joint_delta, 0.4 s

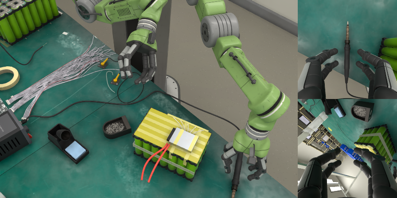R joints -57 -31 60 92 89 106 67, 469 13 208, 88 -20 -44, -14 77 -62, 32, tips 18 -24 147, 18 24 147, -18 24 147, -18 -25 146. L joints 16 34 29 37 42 -108 92, 684 333 59, 22 -7 -97, -30 -96 0, 48, tips 18 32 146, 18 -32 147, -18 -32 147, -18 32 147. Torso joints 642. Camera 1083 75 879, -62 -2 -78, -3 100 0

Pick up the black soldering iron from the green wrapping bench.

R500500500500500500501501t500500500i500500500m500500500r500500500 L501507453489468571459480t500491500i500509500m500509500r500491500
